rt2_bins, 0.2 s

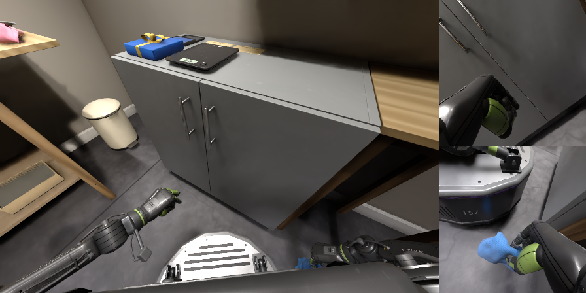R 90 -398 217, -41 -4 -91, 53 80 -27, 0, tips 14 37 123, 16 56 124, 7 45 63, -10 43 56, -22 42 51. L 332 136 407, 37 -34 -86, -63 59 -50, 0, tips 21 -44 80, 18 -47 124, 6 -43 74, -10 -40 66, -22 -38 60. Base. Camera 97 -7 975, 67 -5 -74, -8 -100 0

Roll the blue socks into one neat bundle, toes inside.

0 126 127 134 125 136 104 253 128 128 128 128 128 128 128 128 128 128 128 128 128 128 128 128 128 128 128 128 128 255 128 128 128 128 128 128 128 128 128 128 128 128 128 128 128 128 128 128
